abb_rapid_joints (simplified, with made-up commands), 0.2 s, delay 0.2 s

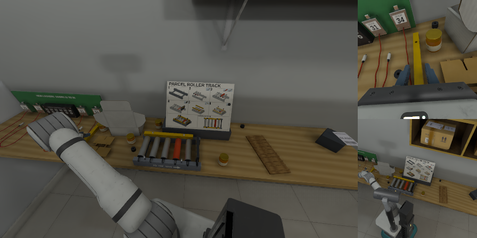R joints 14 57 75 -76 44 -55, 756 -321 56, 26 -75 -61, -97 -21 -14, 37. Torso joints 515. Base. Head -70 39. Camera -47 69 698, 26 -73 -63, -94 -34 0
MoveAbsJ [13.5,56.9,74.9,-75.5,43.8,-55.3], v10, fine, tool0;
g_MoveTo 37.2;
Set_torso [514.7];
Set_base [0.0,0.0,0.0];
Set_head [-70.3,38.8];

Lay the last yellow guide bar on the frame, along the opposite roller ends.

MoveAbsJ [16.0,62.2,68.6,-75.8,42.1,-57.3], v150, fine, tool0;
Set_head [-70.1,38.8];
